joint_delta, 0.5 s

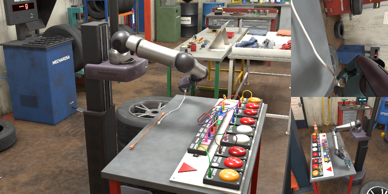R joints 2 103 68 85 139 -52 29, 281 426 59, -11 69 -72, -98 -17 -2, 1, tips 12 35 124, 16 57 126, 6 45 63, -10 42 56, -22 42 51. Torso joints 878. Base. Camera 877 -1640 764, -37 87 -33, 92 38 -2

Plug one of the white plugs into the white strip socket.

R526360463543424383456499t502517494i502484494m500500500r499501500l501499500 B500500500
